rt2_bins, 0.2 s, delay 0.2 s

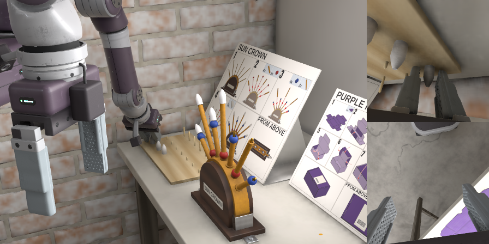R 333 -104 1074, 0 0 -100, 0 100 0, 94. L 26 697 789, -5 64 -77, -100 -7 1, 24. Base. Camera 653 -516 1317, -37 86 -34, 92 38 -5

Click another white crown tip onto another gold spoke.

0 128 128 128 128 128 128 0 128 128 128 128 128 128 190 128 128 128
